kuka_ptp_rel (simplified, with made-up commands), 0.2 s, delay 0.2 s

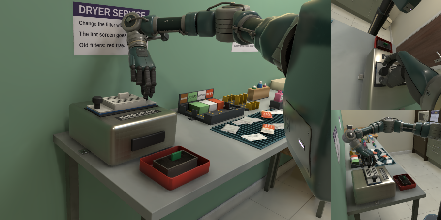R joints 111 69 -121 63 -50 108 53, 436 -468 157, -2 -1 -100, -53 85 0, 37, tips 15 21 125, 24 73 126, 6 73 125, -10 40 65, -22 39 58. Torso joints 706. Base. Camera 215 378 372, 17 -94 -30, -98 -20 8

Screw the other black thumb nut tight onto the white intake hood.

PTP_REL {A1 5.55, A2 -2.45, A3 -8.03, A4 6.99, A5 -8.30, A6 -0.08, A7 -19.91}
GRIP(37.4)
